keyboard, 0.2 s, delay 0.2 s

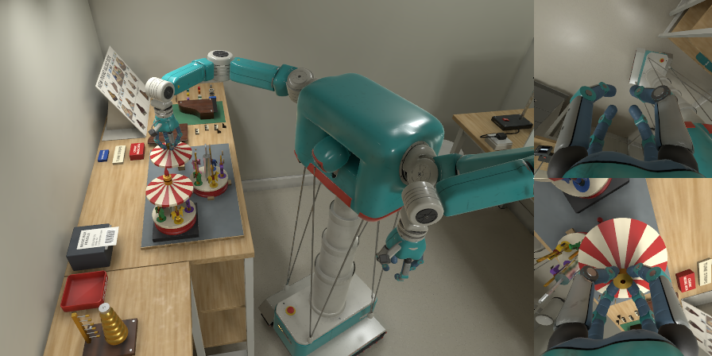R -329 806 1114, 0 100 0, -50 0 87, 18, tips 0 -16 123, 16 0 123, 0 16 123, -16 0 123. L 321 755 562, 0 100 1, -100 0 6, 30, tips 0 22 123, 22 0 123, 0 -21 123, -22 0 123. Base. Camera 1010, 1 65 76, 100 -2 0

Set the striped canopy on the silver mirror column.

R> d31 r33 w1 q2 x15
